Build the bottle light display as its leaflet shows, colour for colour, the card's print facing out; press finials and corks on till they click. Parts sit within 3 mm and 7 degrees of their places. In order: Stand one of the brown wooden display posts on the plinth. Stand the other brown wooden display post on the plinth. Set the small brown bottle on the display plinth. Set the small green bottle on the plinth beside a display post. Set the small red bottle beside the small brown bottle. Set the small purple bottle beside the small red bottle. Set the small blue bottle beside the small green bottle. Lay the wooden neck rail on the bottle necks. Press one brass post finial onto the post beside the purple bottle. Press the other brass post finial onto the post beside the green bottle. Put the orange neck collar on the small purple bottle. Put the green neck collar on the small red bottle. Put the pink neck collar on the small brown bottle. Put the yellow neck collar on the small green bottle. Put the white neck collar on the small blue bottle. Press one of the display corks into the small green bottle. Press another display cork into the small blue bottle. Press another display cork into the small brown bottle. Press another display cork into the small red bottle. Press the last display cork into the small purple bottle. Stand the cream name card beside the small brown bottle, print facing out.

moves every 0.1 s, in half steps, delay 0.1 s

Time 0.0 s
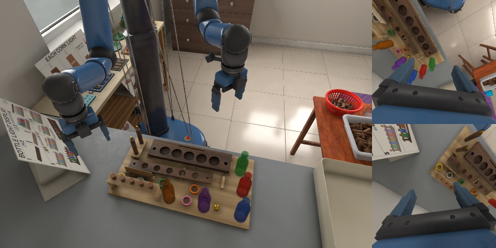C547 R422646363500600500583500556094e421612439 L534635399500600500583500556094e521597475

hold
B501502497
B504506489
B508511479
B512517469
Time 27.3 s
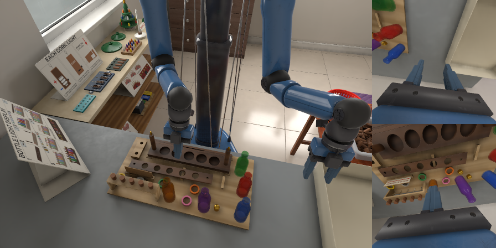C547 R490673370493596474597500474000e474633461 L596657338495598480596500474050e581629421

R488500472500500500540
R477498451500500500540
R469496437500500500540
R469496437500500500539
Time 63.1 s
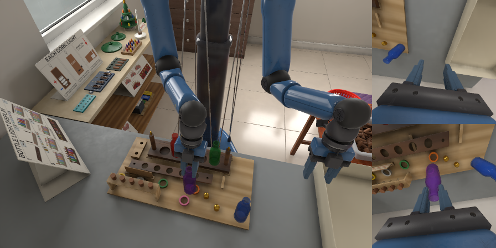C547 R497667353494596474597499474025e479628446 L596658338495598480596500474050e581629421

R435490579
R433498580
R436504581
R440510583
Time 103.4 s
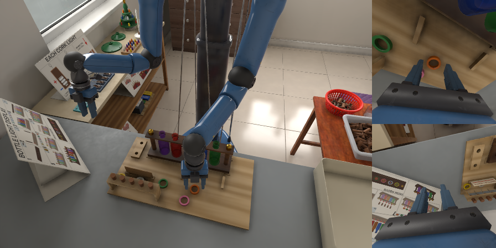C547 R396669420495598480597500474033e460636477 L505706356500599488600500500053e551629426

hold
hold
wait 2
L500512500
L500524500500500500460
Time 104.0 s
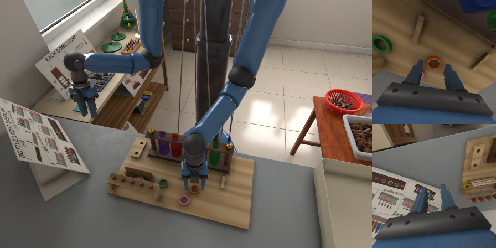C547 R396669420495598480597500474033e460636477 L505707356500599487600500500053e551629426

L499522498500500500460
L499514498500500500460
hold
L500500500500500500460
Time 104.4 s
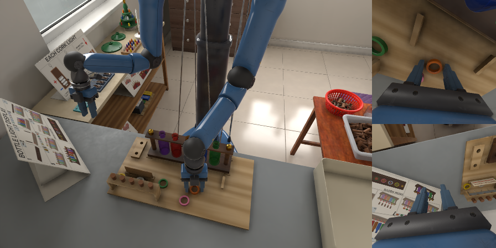C547 R396669420495598480597500474033e460636477 L505712356500599488600500500037e550628424

L501500502500500500490
L500500500501500502490
L500500500501500502490
L500500500500500500500
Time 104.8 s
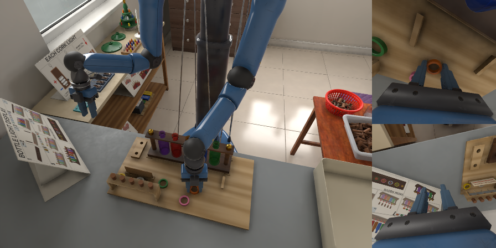C547 R396669420495598480597500474033e460636477 L505711356500599488600500500037e550628424

hold
hold
hold
hold
L500482500
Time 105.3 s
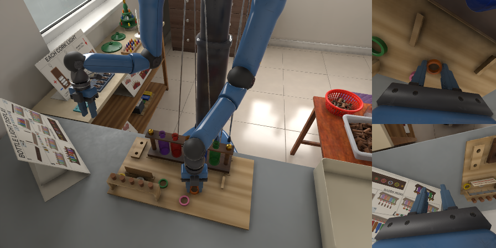C547 R396669420495598480597500474033e460636477 L505711356500599488600500500037e550628424

L499460503
L492438511500504500500
L482422523500508500500
L473414534500512500500
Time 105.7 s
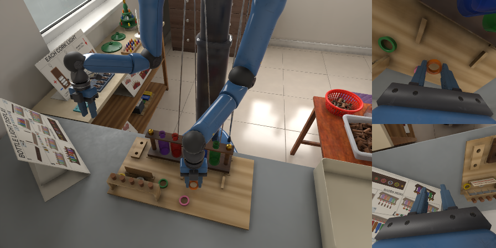C547 R396669420495598480597500474033e460636477 L503699358499599487600501497037e552630429

L467414544502514499500
L459418551502514499500
L454426558502512499500
L449436567502512499500
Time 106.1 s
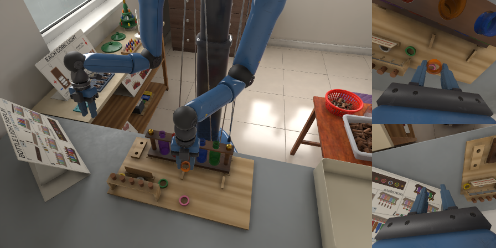C547 R396669420495598480597500474033e460636477 L494681369498599488599500487037e551631433

L447448575500512500500
L443464581500512500500
L443478586502510499500
L444488583502508499500
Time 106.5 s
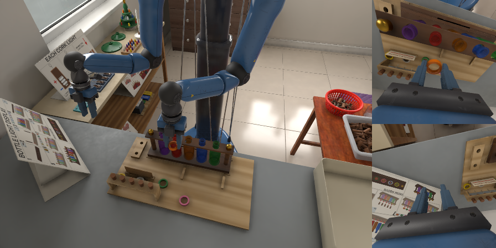C547 R396669420495598480597500474033e460636477 L482672387498599488598500478037e548632438

L448496574501506502500
L462502556501506502500
L476504537
L486504521
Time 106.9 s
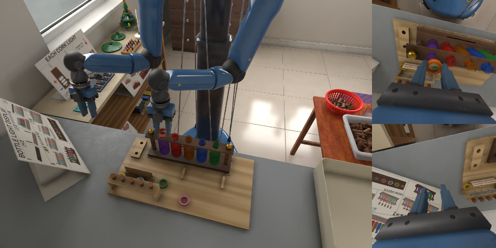C547 R396669420495598480597500474033e460636477 L474672400497599488597500475037e545631442

L492504511
L496502505500502500500
hold
hold
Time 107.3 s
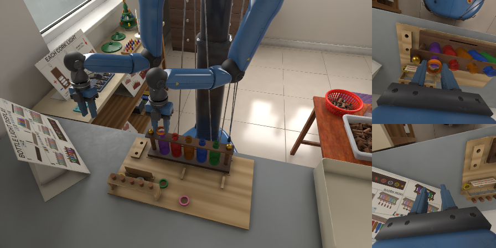C547 R396669420495598480597500474033e460636477 L473673401497599488596500474037e545631442

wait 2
L504504498
L504510498
L503514501
L503518501
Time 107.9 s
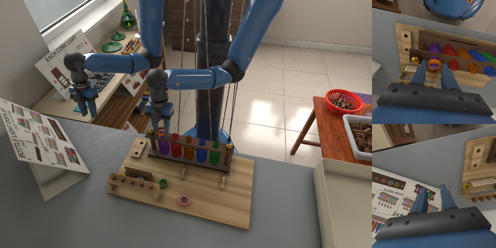C547 R396669420495598480597500474033e460636477 L473674401497599488597500474037e545631442

L500520500
L500518500
L500514500
L500510500
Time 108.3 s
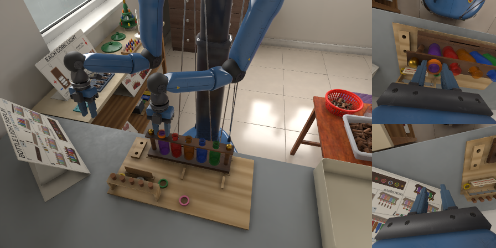C547 R396669420495598480597500474033e460636477 L473678401497599488596500474037e546632442

hold
L501502502
hold
hold
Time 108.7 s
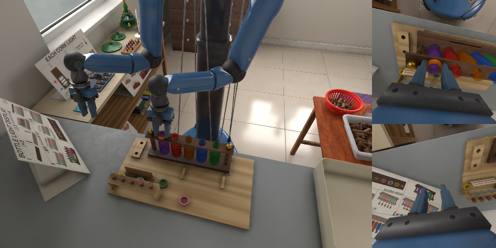C547 R396669420495598480597500474033e460636477 L473680401497599488596500474037e546632443

L500500500500500500510
L500500500500500500509
hold
hold
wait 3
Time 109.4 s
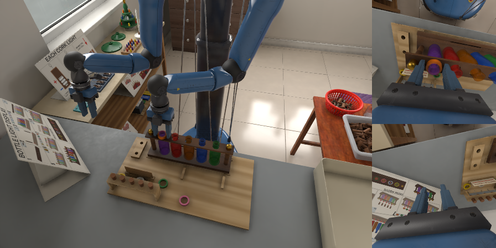C547 R396669420495598480597500474033e460636477 L473680401497599488596500474046e546632443

hold
L500484500500504500500
L501468497500510500507
L499462485498518501500
L497464468496524502500
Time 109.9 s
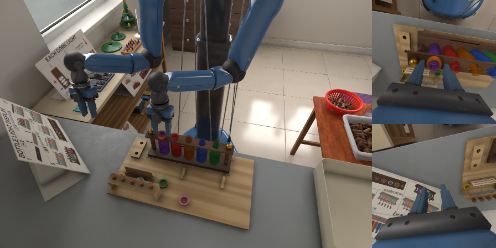C547 R396669420495598480597500474033e460636477 L473674399496599488594500466046e546631442

L497476452496528502500
L501494441498530501500
L502520436496532502500
L502540436496534502500
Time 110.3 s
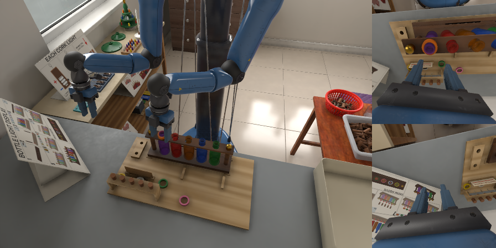C547 R396669420495598480597500474033e460636477 L473673387491599487584500446053e544630437

L503556440496534502500
L503568444495534503500
L504576446496534505500
L502580447497532504500
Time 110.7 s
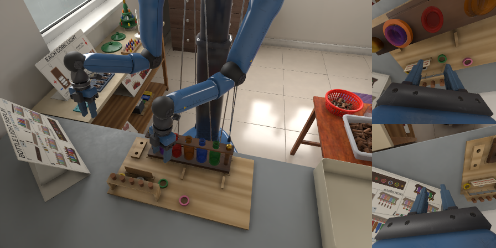C547 R396669420495598480597500474033e460636477 L473688374486598488567500426053e543629432

L503580449496528502500
L502572456497522504500
L502554470499516503500
L502536483498510501500
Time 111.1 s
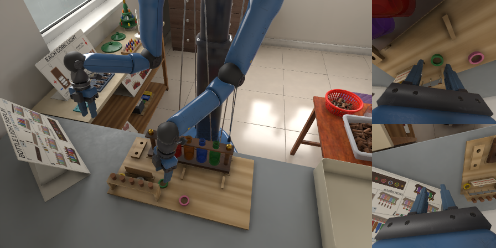C547 R396669420495598480597500474033e460636477 L474703365483598490553501415053e540625424

L502520490498506501500
L500512496
hold
L500502500
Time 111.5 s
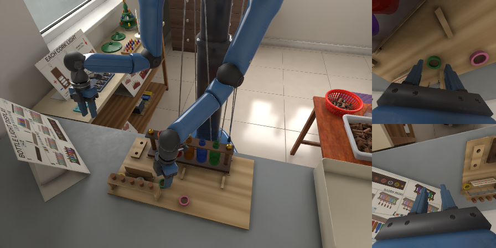C547 R396669420495598480597500474033e460636477 L474706364482598490550500414053e539623422

hold
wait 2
L498512501500502500500
L497524499500502500460
L497522499500500500460
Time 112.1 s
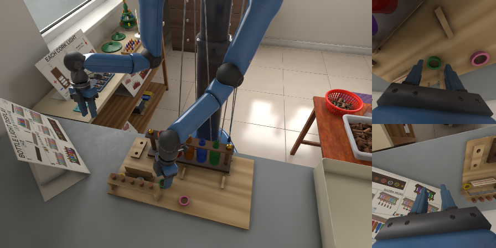C547 R396669420495598480597500474033e460636477 L474708363482598490550500413053e537622421

L497514499500500500460
hold
L500500500500500500460
hold
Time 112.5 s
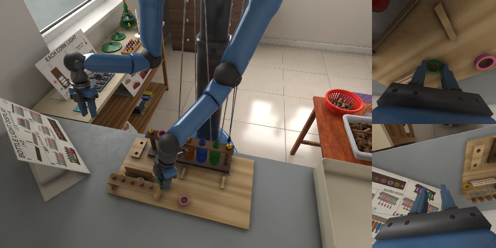C547 R396669420495598480597500474033e460636477 L473711363482598490550500413037e536621420

hold
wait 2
L500482500
L501462502
L503438510
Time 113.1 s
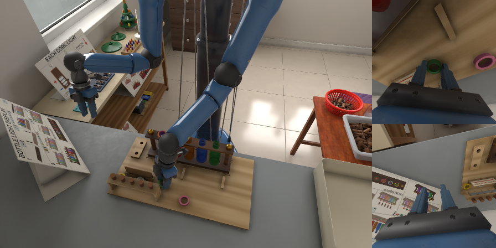C547 R396669420495598480597499474033e460636477 L473708363482598490550500413037e538623422

L505418518
L509406527
L513404534
L516412544
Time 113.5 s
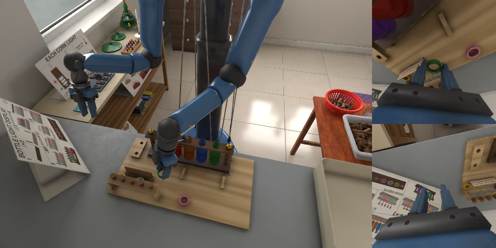C547 R396669420495598480597499474033e460636477 L475690368482598490550500413037e544628429

L520422555
L527438569
L534456577
L534476582
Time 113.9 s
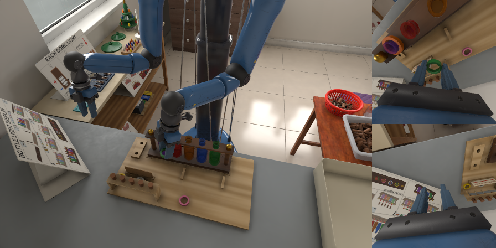C547 R396669420495598480597499474033e460636477 L480674381482598490550500413037e552633439

L534488577
L526498559
L516504539
L509504522
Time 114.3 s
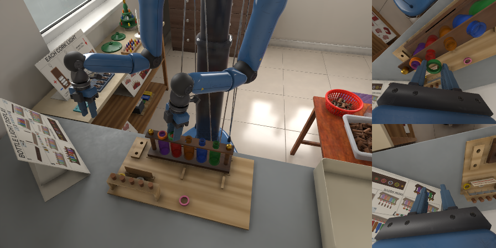C547 R396669420495598480597500474033e460636477 L486672395482598490550500413037e560635446

L504504512500500500500
L503502505
hold
L500500500
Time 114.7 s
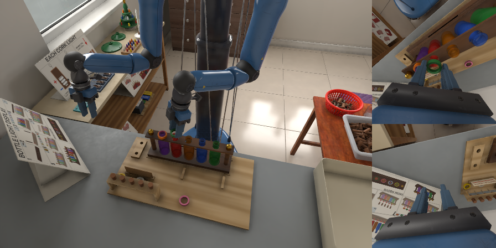C547 R396669420495598480597500474033e460636477 L487672398482598490550500413037e561636448

hold
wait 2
L500504500
L497508499
L497514499
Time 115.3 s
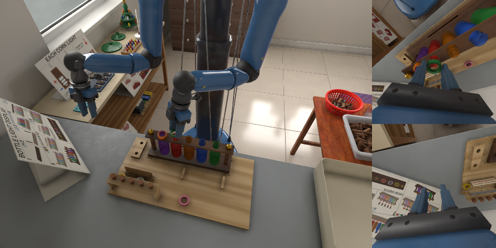C547 R396669420495598480597500474033e460636477 L487673397482598490550500413037e561636447

L500518500
L503520501
L500518500
L500514500
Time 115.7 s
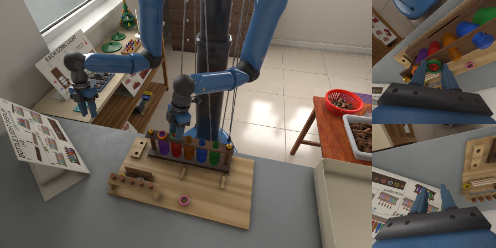C547 R396669420495598480597500474033e460636477 L487677397482598490550500413037e562636448

L500512500
L500506500
hold
hold
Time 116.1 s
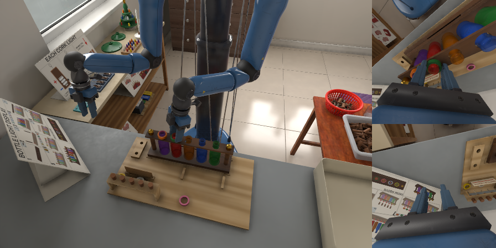C547 R396669420495598480597500474033e460636477 L487679397482598490550500413037e562636448

L500500500500500500510
L500500500500500500509
hold
hold
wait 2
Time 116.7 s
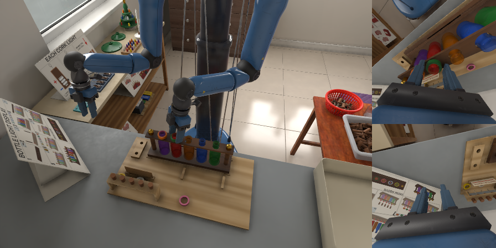C547 R396669420495598480597500474033e460636477 L487679397482598490550500413046e562636448

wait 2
L504486500
L509474495500500500507
L516464478
L521462462
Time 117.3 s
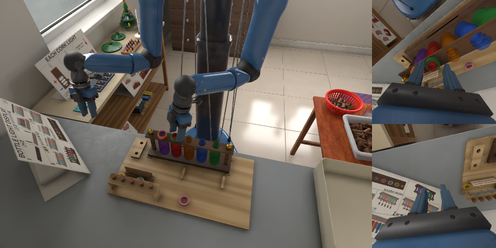C547 R396669420495598480597500474033e460636477 L489674395482598490550500413046e562636447

L521480446
L518504434
L516530422
L513548412
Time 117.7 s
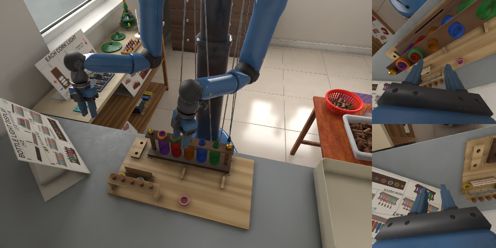C547 R396669420495598480597500474033e460636477 L493675381482598490550500413053e559634442

L511562413
L507568415
L505572419
L504572421
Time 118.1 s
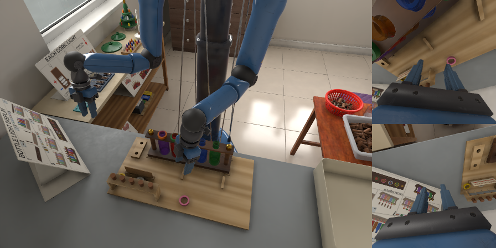C547 R396669420495598480597500474033e460636477 L494689362482598491550501413053e554631431

L504570426
L502564434
L501550450
L501532468
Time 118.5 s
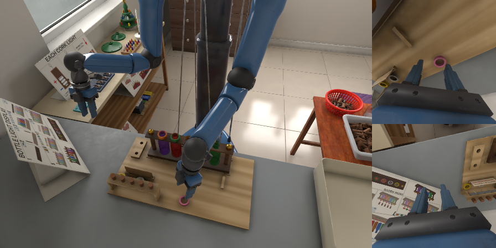C547 R396669420495598480597500474033e460636477 L495703348482598491550501413053e548625418

L500518482
L498510492
L499506498
hold
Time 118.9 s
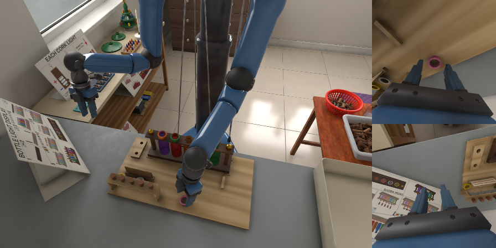C547 R396669420495598480597500474033e460636477 L495706345482598490550500413053e546623415

hold
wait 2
L499512498
L499524498500500500460
L499522498500500500460
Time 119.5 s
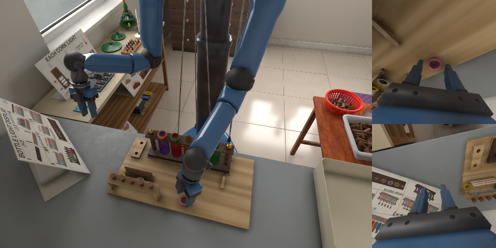C547 R396669420495598480597500474033e460636477 L495709345482598490550500413053e545622413

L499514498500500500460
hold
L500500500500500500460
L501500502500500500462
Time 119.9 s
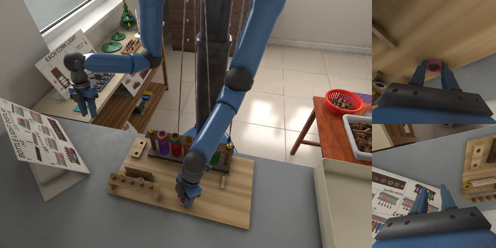C547 R396669420495598480597500474033e460636477 L495711344482598490550500413038e544620412

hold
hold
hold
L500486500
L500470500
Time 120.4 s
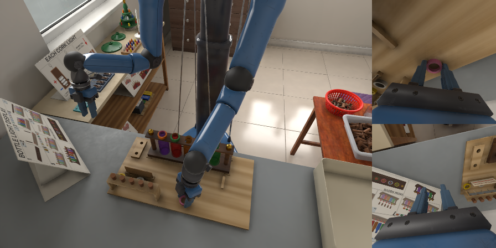C547 R396669420495598480597500474033e460636477 L495710345482598490550500413038e545621413

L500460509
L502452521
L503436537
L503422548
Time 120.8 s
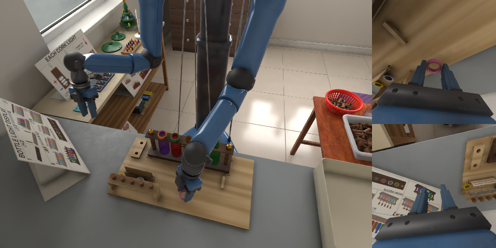C547 R396669420495598480597499474033e460636477 L495699349482598490550500413038e549626421

L504416555
L505416558
L506420567
L506430576
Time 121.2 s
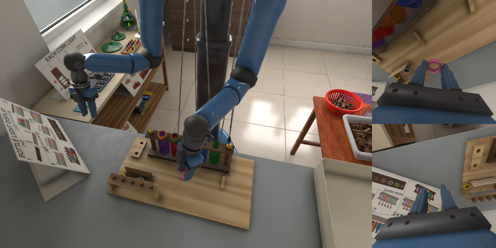C547 R396669420495598480597499474033e460636477 L496680362482598489550500413038e555632432

L508448588
L511464596
L511480596
L510494589
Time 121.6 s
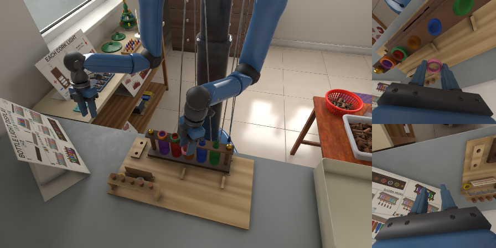C547 R396669420495598480597499474033e460636477 L498671382482598489550500413038e562635444

L508502568
L505504545
L502504526
L500504513
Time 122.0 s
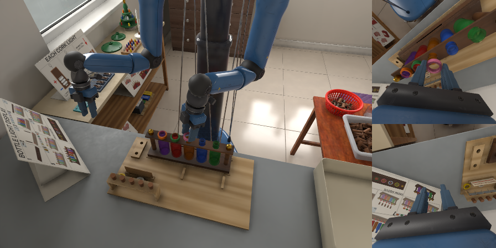C547 R396669420495598480597500474033e460636477 L500672393482598490550500413038e567636451

hold
L501500502
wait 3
L502506499
L502510499
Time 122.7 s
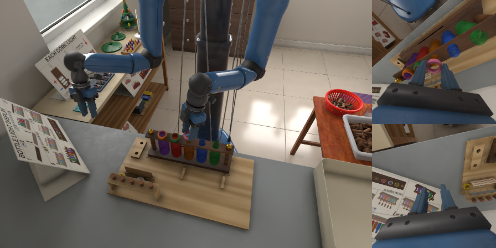C547 R396669420495598480597500474033e460636477 L500672394482598490550500413038e568636451

L500514500
L500518500
L500520500
L500518500
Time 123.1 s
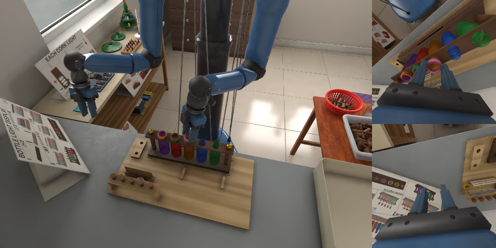C547 R396669420495598480597500474033e460636477 L500676394482598490550500413038e568636452

L500514500
L500510500
L501506502
hold
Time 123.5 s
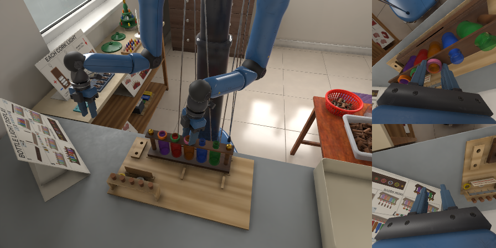C547 R396669420495598480597500474033e460636477 L500679394482598490550500413038e569636452

hold
hold
L500500500500500500510
L500500500500500500508
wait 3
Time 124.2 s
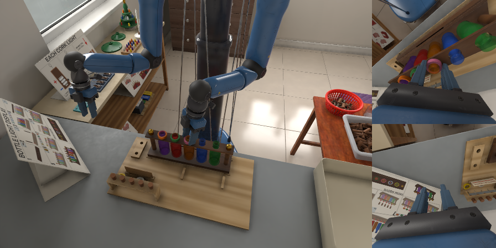C547 R396669420495598480597500474033e460636477 L500679394482598490550500413042e569636452

hold
hold
hold
R507506487498502501520 L504484500
R517514473498504501500 L513466500500498500500
